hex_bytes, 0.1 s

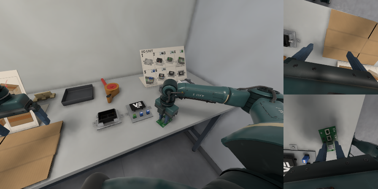R 121 447 354, 1 100 -1, 63 -1 -78, 26. L -416 311 215, 0 100 0, -93 0 -37, 110. Base. Camera 469, 0 61 79, 100 0 0

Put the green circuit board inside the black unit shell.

800800800800800800ED9800800800800800800000800800800
